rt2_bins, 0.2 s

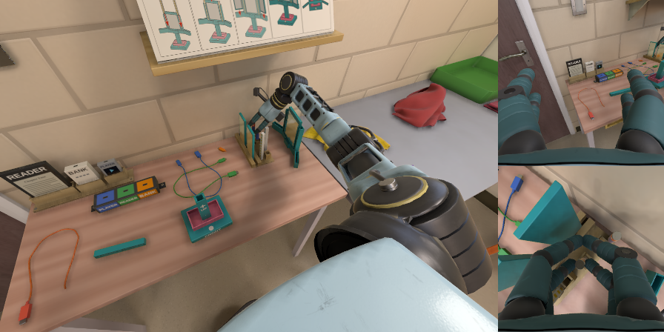R 591 -468 83, 43 33 -84, 42 -90 -14, 0, tips 19 -4 131, 19 8 131, -19 12 132, -19 -14 131. L 336 424 295, 84 -54 -7, -54 -83 -16, 112, tips 19 66 131, 19 -66 131, -19 -66 131, -19 66 131. Base. Head -39 50. Camera 112 -49 593, 50 -41 -76, -63 -78 0

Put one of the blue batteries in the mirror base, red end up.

0 127 128 138 130 122 121 255 128 128 128 128 128 128 128 128 128 128 128 128 128 128 128 128 128 128 0 128 128 128 128 128 128 128 128 128 128 128 128 128 128 128 128 128
